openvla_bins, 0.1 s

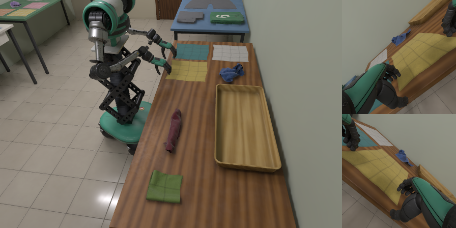R -49 -297 1641, 24 73 64, 97 -16 -18, 55, tips 15 12 125, 21 82 125, 4 82 125, -13 83 122, -28 85 109. L -11 -446 1809, 23 76 61, -94 2 34, 60, tips 15 -10 124, 21 -84 125, 4 -84 125, -13 -84 122, -27 -87 109. Base. Camera 1680, -3 -75 -66

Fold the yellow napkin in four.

128 131 131 128 128 128 148 128 128 128 128 128 128 128 128 128 128 128 128 128 128 128 128 131 131 128 128 128 159 128 128 128 128 128 128 128 128 128 128 128 128 128 128 128 128 128 128
